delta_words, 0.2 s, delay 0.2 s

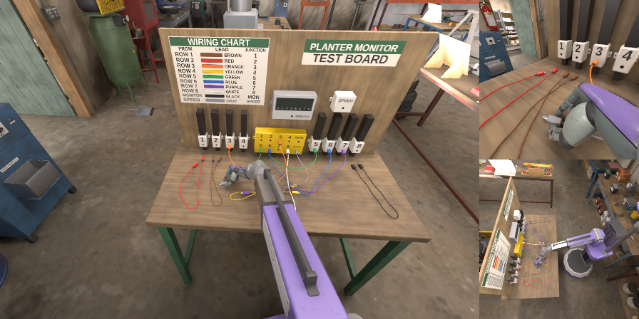R -68 808 723, -58 80 -17, -26 2 97, 8, tips 15 28 122, 15 67 123, 6 36 87, -9 32 79, -18 32 71. Base. Camera 1692, 0 67 74, 100 0 0

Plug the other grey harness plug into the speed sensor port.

R left 1 down 9 away 1 tipaway 0 close 8t500505500i501494499m500500500r500499499l501501501
